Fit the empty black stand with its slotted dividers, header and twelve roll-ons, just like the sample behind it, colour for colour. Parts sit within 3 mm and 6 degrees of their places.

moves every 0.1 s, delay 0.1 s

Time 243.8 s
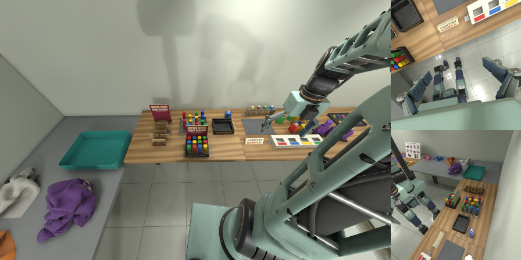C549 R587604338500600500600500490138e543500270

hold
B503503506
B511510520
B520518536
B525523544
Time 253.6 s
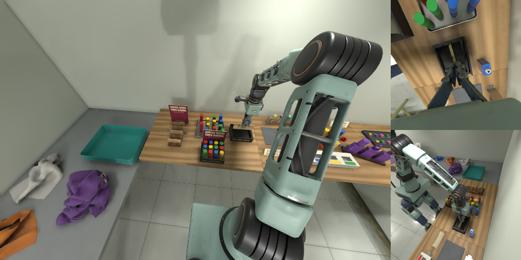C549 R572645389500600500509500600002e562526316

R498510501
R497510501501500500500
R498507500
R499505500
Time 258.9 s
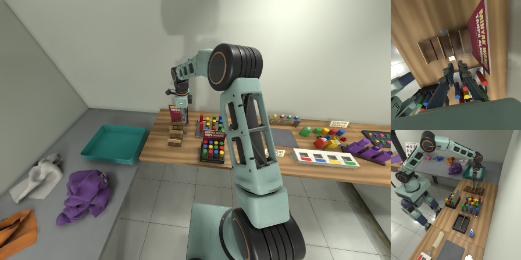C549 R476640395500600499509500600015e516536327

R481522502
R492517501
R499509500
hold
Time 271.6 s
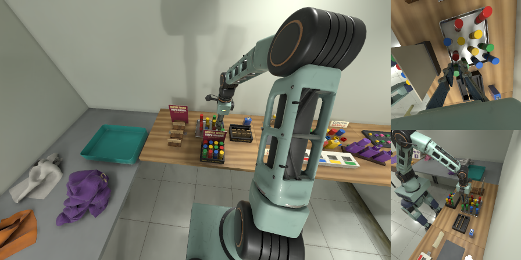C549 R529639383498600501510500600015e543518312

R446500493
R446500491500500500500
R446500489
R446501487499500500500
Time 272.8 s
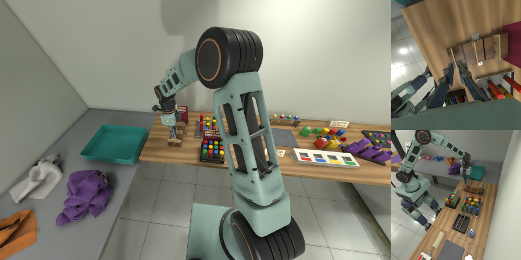C549 R467646368500600500511500599015e513523315

hold
hold
hold
R500507500500499500500
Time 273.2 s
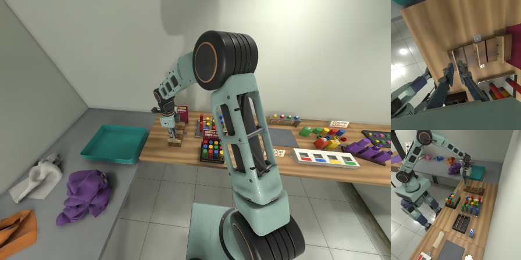C549 R466648368500600500511500599015e512524316

R500514500
R500516500
R500514500
R500510500
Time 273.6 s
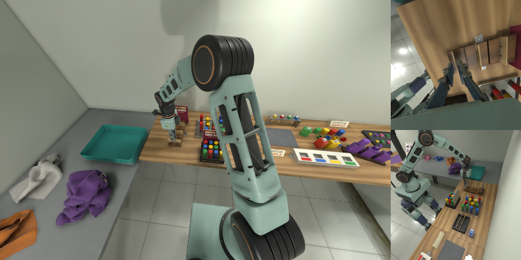C549 R466652368500600500510500600015e511527317

R500506500
hold
hold
R500500500500500500485
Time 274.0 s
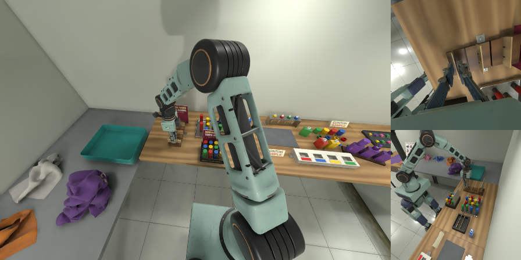C549 R466655368500600500510500600015e511528319

hold
hold
hold
hold
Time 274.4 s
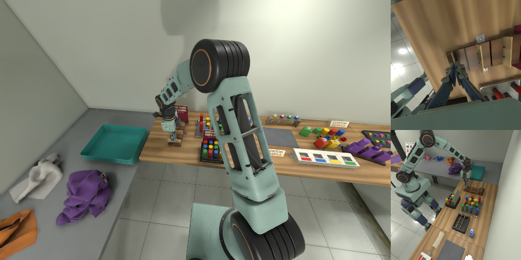C549 R466655368500600500510500600002e511528319

hold
R500499500
R500494500
R500487500e500493493
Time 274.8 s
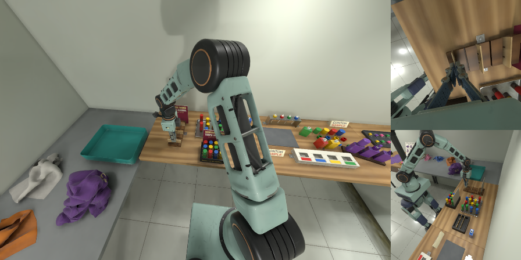C549 R466655368500600500510500600002e511528319

R502477500500503500500
R504470501500506500500
R512467505500509500500
R521467508499512500500
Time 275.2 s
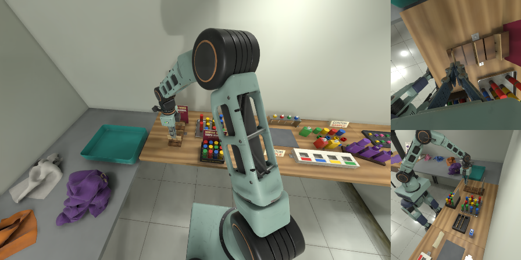C549 R467644369500600501516499599002e512523314

R531473511499515500500
R537481513500517500500
R540489514500518500500
R539495514500518500500
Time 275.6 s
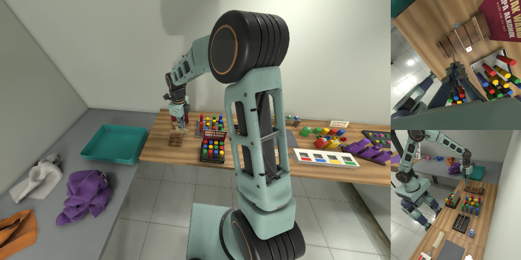C549 R481634374499600500538500592002e519518310

R538499514500517499500
R537500513500518499500
R536500511500518500500
R537500510500518500500
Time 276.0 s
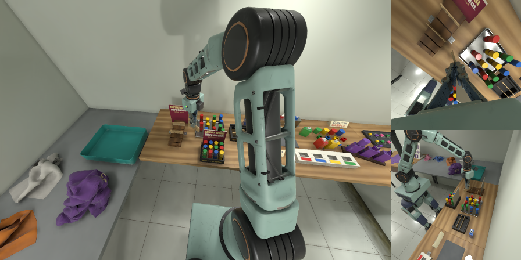C549 R497633380500600500561500579002e524517310

R536500509500517500500
R535500508500517499500
R536500507500518499500
R537500506500518500500
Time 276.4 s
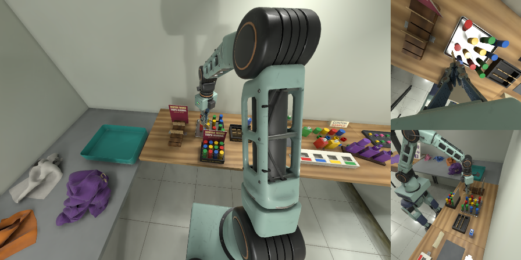C549 R513633384500600500580500560002e528517311

R537500504500517500500
R537500503500517500500
R538500502501518499500
R539500502501518500500
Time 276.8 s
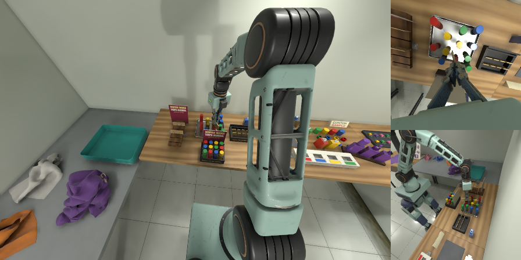C549 R529633386500600500593500537002e533517312

R542500501500518500500
R545501500500517500500
R546504500500517500500
R545507500500516499500
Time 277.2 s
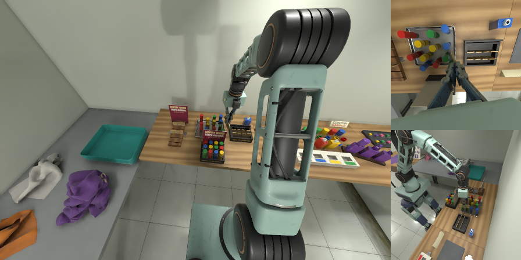C549 R550634386500600500600500508002e540517312

R538513500500513499500
R528517499500510500500
R517516499500506500500
R507513500500503500500
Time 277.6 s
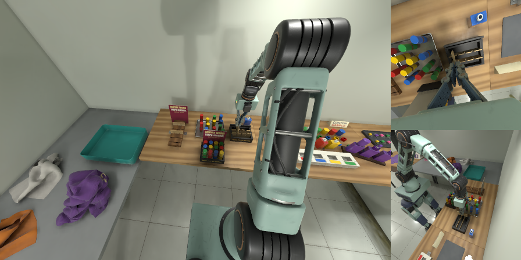C549 R562639386500600500600500493002e544520315

R501508500
hold
hold
hold
R500503501
